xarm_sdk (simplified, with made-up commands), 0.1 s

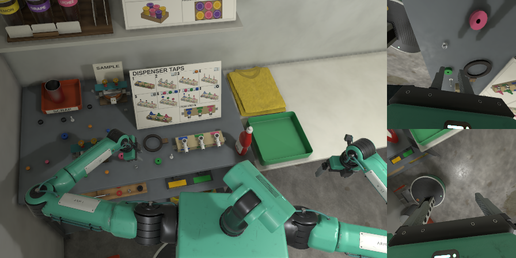R 307 -463 340, 0 0 -100, 0 -100 0, 110. L 481 334 82, 9 -39 -92, 99 10 6, 33. Base. Camera -196 209 1453, 52 -8 -85, 0 -100 10
right.set_servo_cartesian([307.4, -463.4, 340.5, -180.0, 0.1, 0.0])
right.set_gripper_position(850)
left.set_servo_cartesian([481.3, 333.7, 82.4, 176.3, 23.4, 94.2])
left.set_gripper_position(251)
base.move(0.0, 0.0, 0.0)

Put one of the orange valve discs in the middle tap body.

right.set_servo_cartesian([307.5, -463.4, 340.4, -180.0, 0.1, 0.0])
left.set_servo_cartesian([460.2, 388.2, 80.1, 177.1, 16.0, 92.5])
base.move(0.0, 0.1, 0.0)
